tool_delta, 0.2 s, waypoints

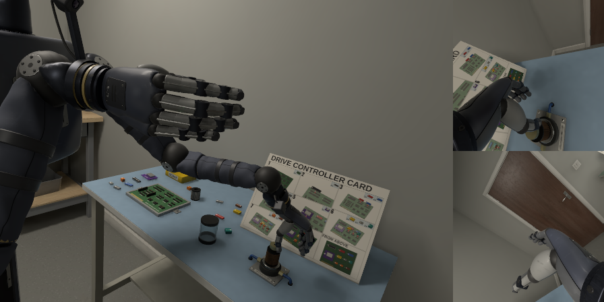R -12 36 375, 91 -2 42, 42 3 -91, 96, tips 15 -12 123, 21 106 124, 4 106 125, -13 107 122, -28 104 102. L 255 472 684, 0 100 0, -100 0 -2, 54, tips 18 -10 124, 21 -79 126, 4 -79 125, -12 -80 122, -28 -82 110. Camera 567, 4 29 96, 99 -14 0

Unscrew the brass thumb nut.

R500497501500500500500 L468507500500500499496t497496500i501500500m500500500r500500500l500500500
